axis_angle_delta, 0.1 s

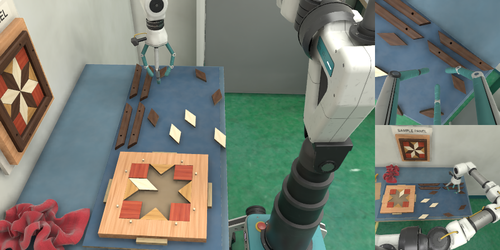R 501 -398 65, 2 1 -100, 7 -100 -1, 50, tips 0 -32 199, 27 15 199, -27 15 199. Base. Camera 336 621 799, 4 -72 -70, -100 -4 -2

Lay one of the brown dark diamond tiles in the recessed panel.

position: 0.0 -7.1 -1.0; rotation: -0.19 0.18 0.96 4.2; gripper: 5.0; thumb: 0.0 0.0 0.0; index: 0.0 0.0 0.0; middle: 0.0 0.0 0.0
base: 0.0 0.0 0.0
